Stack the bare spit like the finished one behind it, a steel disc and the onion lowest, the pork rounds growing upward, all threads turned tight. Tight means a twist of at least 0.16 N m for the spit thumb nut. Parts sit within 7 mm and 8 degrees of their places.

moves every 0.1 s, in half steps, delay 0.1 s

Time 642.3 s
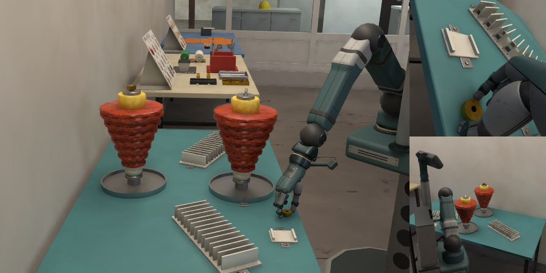C518 R565663574500600500424500435024t515520624i515573625m506543574e629544633

hold
Rt500505500i500495500
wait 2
Rt500504500i500495500
Ri500495500
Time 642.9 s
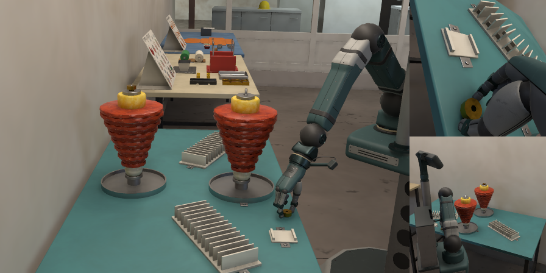C518 R565663574500600500424500435018t515524624i516570625m506543574e629544633

Rt500503500
Rt500503500i500495500
Rt500501500i500498499
Rt500505499i500494498m500500498
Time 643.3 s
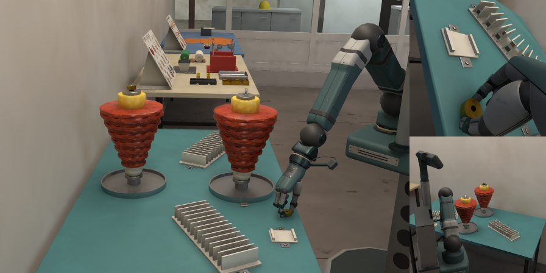C518 R565663574500600500424500435014t515526624i515566626m506543574e629544633

Rt501509498i501491497m500500497
Ri501492498
Rt501509498i501492498m500500497
Rm500500497
Rm500500497
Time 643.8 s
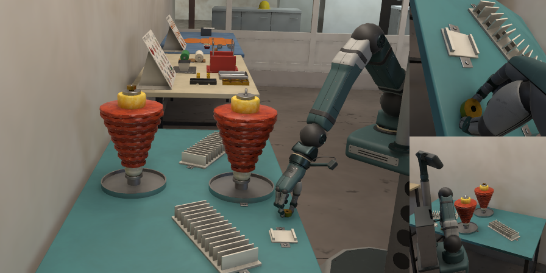C518 R565663574500600500424500435013t515527624i515565625m506544571e629544633

Rm500500497
Rt500511498i501490498m500500497
Rt501517495i502484495m500500497
Ri503483495m500500497
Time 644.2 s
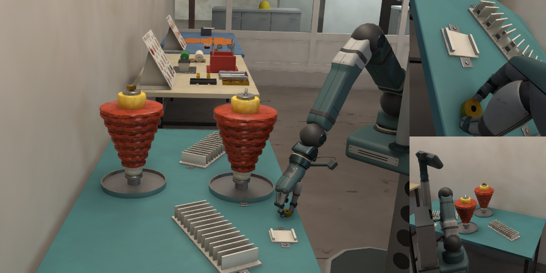C518 R565663574500600500424500435012t515527624i515565625m506544567e629544633

Rt502518495i503481494m500500497
hold
Rm500501498
hold
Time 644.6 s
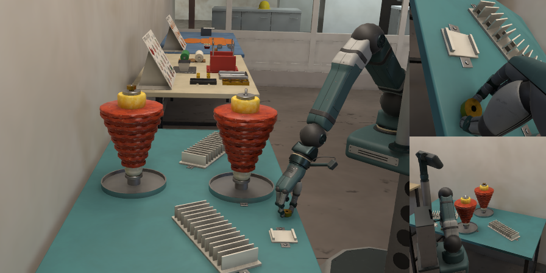C518 R565663574500600500424500435012t515528624i515564625m506544564e629544633

R500496500
R500474500
R500444500
R500410500
R500386500
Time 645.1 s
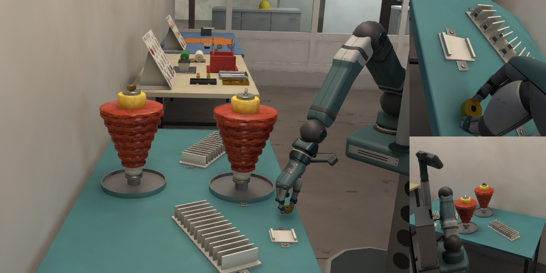C518 R565658574500600500424500435012t515528624i515564625m506545563e631542635

R500374500
R502370499
R500372500
R500372500
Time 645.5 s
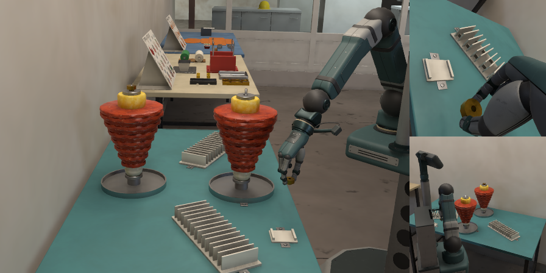C518 R566634574500600500424500435012t515528624i515564625m506545563e641532643

R498372504
R496372508500502500500
R486378522500506500500
R473386539502510499500
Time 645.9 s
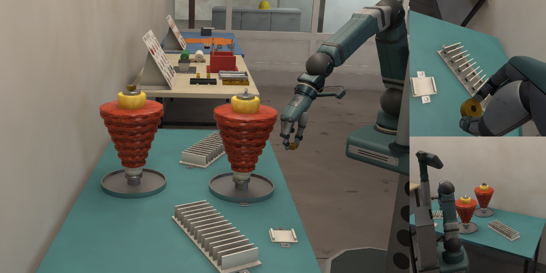C518 R565608574500600500424500435012t515527624i515564625m506545563e649526650

R459400561502514499500
R450416576500518500500
R440432590500520500500
R436446598500522500500
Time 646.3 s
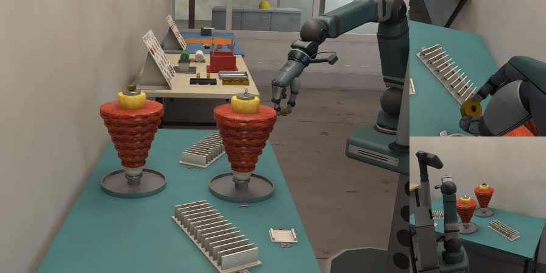C518 R558587585500600500418500443012t515528624i515564625m506545563e651523656

R433454602500522500500
R433456605500524500500
R433458605500522500500t500518494
R436464598501520502500
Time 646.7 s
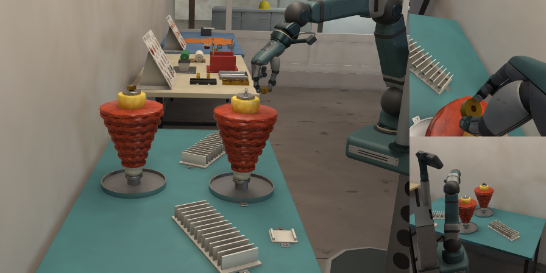C518 R545577605500600500410500457012t515528624i515564625m506545563e649523660

R454492571501514502500
R474518541500508500500
R491522518
hold
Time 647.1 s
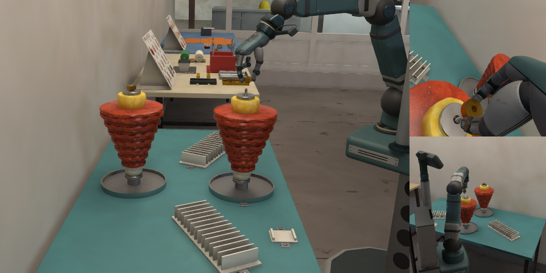C518 R536574619500600500406500467012t513528624i515564625m506545563e645524662

Rt503518495
R500500500500500500500
hold
R500504500
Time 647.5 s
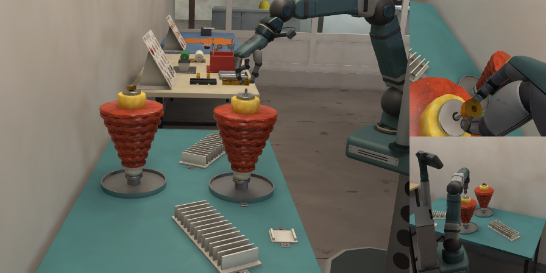C518 R535576620500600500406500467012t514528624i515564625m506545563e645524662

R500508500
R500510500
R500510500
R503508501
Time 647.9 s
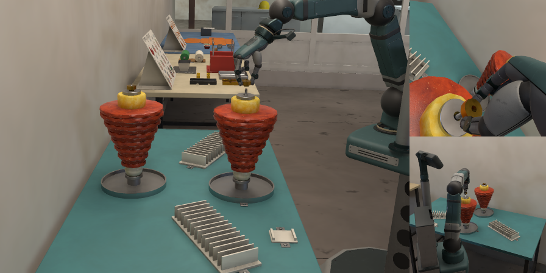C518 R535577620500600500406500467012t514528624i515564625m506545563e645525662

R503508501
R500506500
R500506500
R500506500
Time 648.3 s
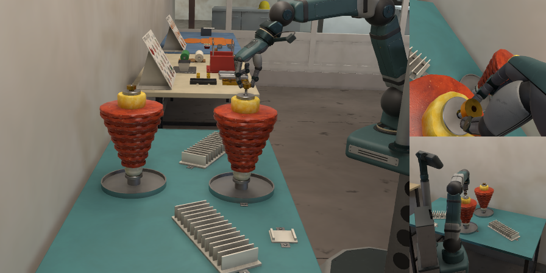C518 R535579620500600500406500467012t514528624i515564625m506545563e645524662

R500506500
R500508500
R500510500
R501510502
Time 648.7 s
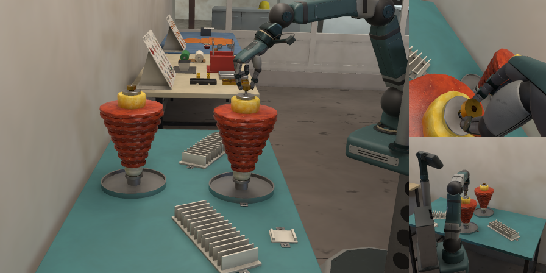C518 R535580620500600500406500467012t514528624i515564625m506545563e645525662

R501510502
hold
hold
R500504500t502514497i502486496
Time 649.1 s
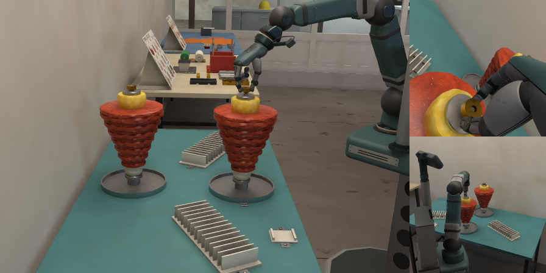C518 R535582620500600500406500467013t514527624i515565625m506545563e645524662

Rt501505499i501495499
Rt500499500i500501500
Rt500497500i500503500
Rt500495500i500505500
Rt500493500i500508500m500499505
Rt501495500m500498507
Rt501498500i500504500m500499509
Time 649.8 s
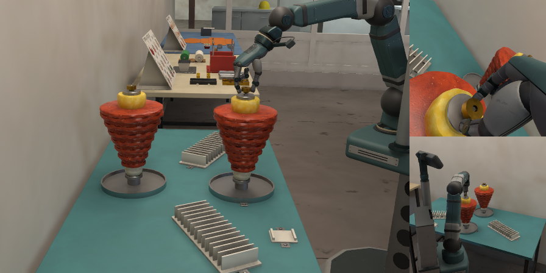C518 R535582620500600500406500467020t514522624i515570625m506544564e645525662

R502498503
R511496517500502500500i500499500m500501504
R521494532500504500500
R528494534500504500500m500500502
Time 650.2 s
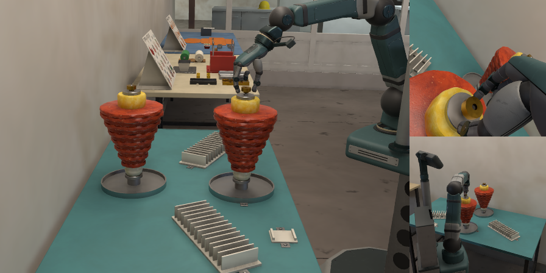C518 R537582622500600500405500468024t515520624i515574625m506544573e648523664

R529498526
R532500512
R534500501500498500500i501494499
R533500485500496500500i502493499
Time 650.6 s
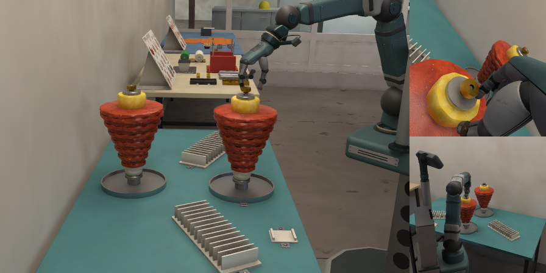C518 R542582627500600500405500470025t515520624i513578626m506543574e654521666

R527500472500494500500i502493499
R513502462502492499500i502496500
R498504461502492499500
R482504466i501503501
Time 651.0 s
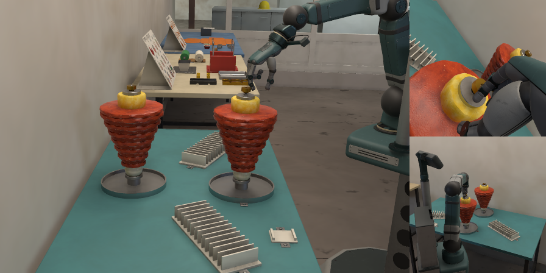C518 R547581623500600500406500467021t515520624i515568624m506543574e656521666

R473502474i500505501
R466502489i500508501
R465502502500502500500i499509501
R469502518500506500500i498510501
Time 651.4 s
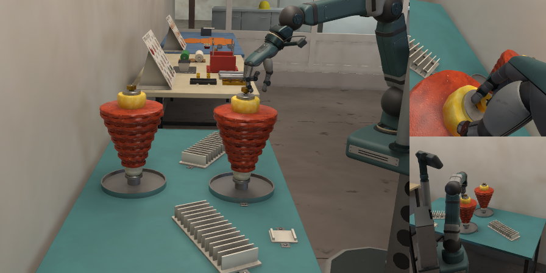C518 R542582618500600500407500464019t515521624i517566624m506543574e650522663

R476502533500508500500i498510501
R491502540500508500500i498505501
R505500537500506500500i498500500
R519498528i498497500
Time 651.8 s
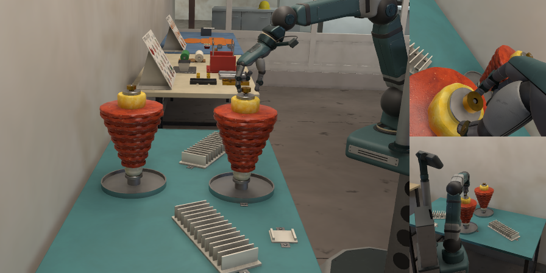C518 R538582623500600500405500469026t515521624i515579626m506543574e649523664

R528500517i499496500
R534500504i500494500
R533500492500496500500i501494500
R526500478500494500500i502491499
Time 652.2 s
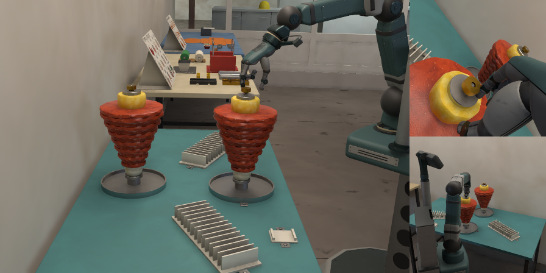C518 R543582627500600500405500470027t515520624i513580626m506543574e653521666

R519500463500492500500i502492499
R503502457502492499500
R489504462502492499500i501501500
R474504472i501504501
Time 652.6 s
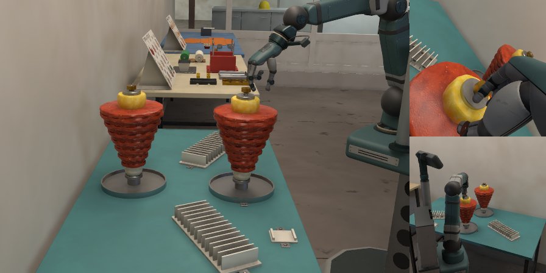C518 R546582622500600500406500466020t515520624i515568624m506543574e655521666

R466502482i500506501
R465502497500502500500i499509502
R466502513500506500500i499510501
R474502529498508501500i498511501
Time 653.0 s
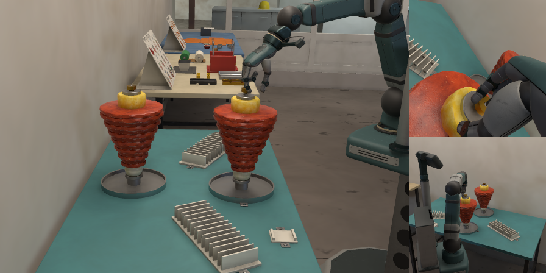C518 R541582618500600500407500464019t515521624i517566624m506543574e649523663

R483502540500508500500i498508500
R501500538500506500500i498502500
R515498531500504500500i498498500
R526500521i499496500
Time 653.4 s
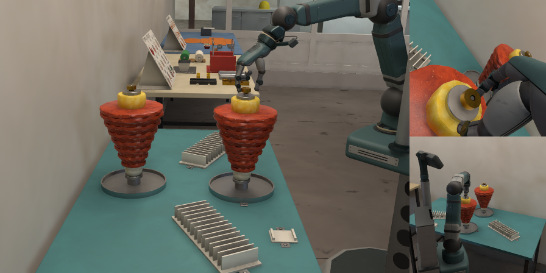C518 R538582624500600500405500468026t515521624i515579626m506543574e648523664

R534500511i500493500
R533500495500498500500i501493500
R529500483500494500500i502492500
R519500468502492499500i502493499
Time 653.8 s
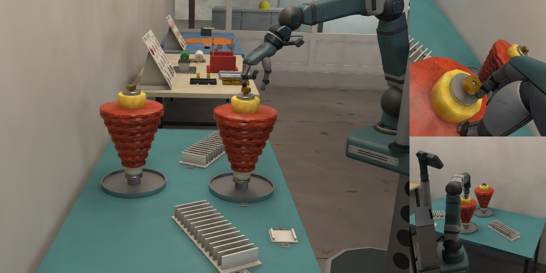C518 R544582627500600500405500469024t515520624i513576626m506543574e655521666

R508502458502492499500i502496499
R493504461502494499500i501500500
R481504467500496500500i501504501
R470502479i500506501
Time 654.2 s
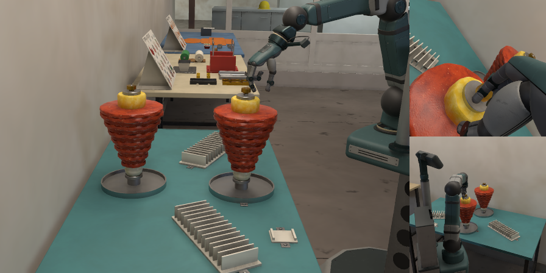C518 R546582621500600500406500465020t515520624i516566624m506543574e654521665

R465502490i499508501
R464502507500504500500i499510501
R470502520500506500500i498511501
R479502523i498509501
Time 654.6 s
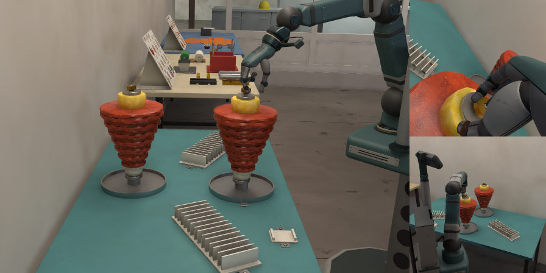C518 R540582618500600500406500465023t515521624i517573625m506543574e648523663

Ri498503501
Ri498500500
Ri499496500
R500500500i500495499
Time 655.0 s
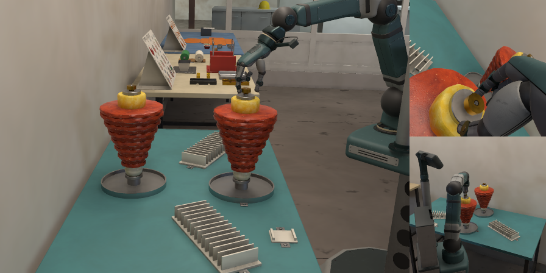C518 R538582621500600500406500467025t515520624i514578626m506543574e647524663

hold
hold
R502500499i501496500
Ri501495500
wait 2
R503500512500502500500i501494499
R507500524500504500500
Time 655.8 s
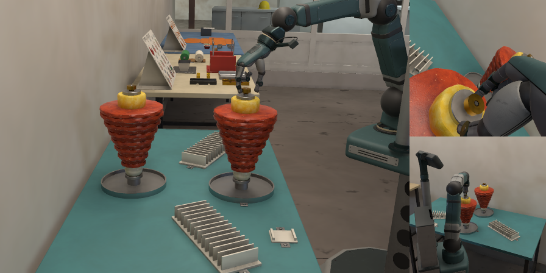C518 R538582621500600500406500467024t515520624i515576626m506543574e647524663

R514500529500504500500i501493499
R523500528500504500500
R533500517i501490499
R537500504502498499500i502489499
